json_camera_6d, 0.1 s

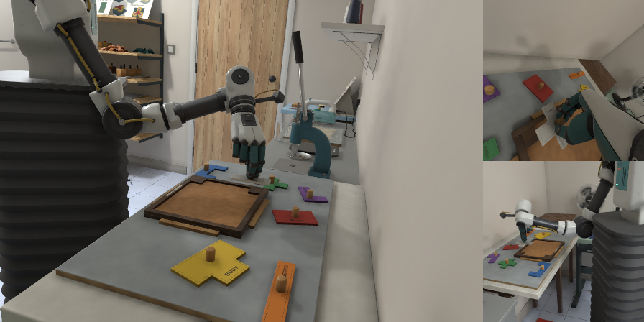R 23 23 829, -8 95 30, 27 31 -91, 9, tips 16 34 125, 24 58 125, 7 58 126, -10 41 59, -22 41 53. Base. Camera 1204, 8 -95 -30
{"arm": {"position": [0.023, 0.023, 0.829], "rotation": [0.960, -0.006, 0.280, 0.268, 0.306, -0.914], "gripper": 0.009, "thumb": [0.016, 0.034, 0.125], "index": [0.024, 0.058, 0.125], "middle": [0.007, 0.058, 0.126], "ring": [-0.010, 0.041, 0.059], "little": [-0.022, 0.041, 0.053]}, "base": [0.000, 0.000, 0.000]}

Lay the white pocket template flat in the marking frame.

{"arm": {"position": [0.023, 0.023, 0.828], "rotation": [0.960, -0.005, 0.280, 0.268, 0.307, -0.913], "gripper": 0.000, "thumb": [0.015, 0.041, 0.123], "index": [0.023, 0.054, 0.124], "middle": [0.006, 0.054, 0.124], "ring": [-0.010, 0.041, 0.058], "little": [-0.021, 0.041, 0.053]}, "base": [0.014, 0.009, 0.034]}
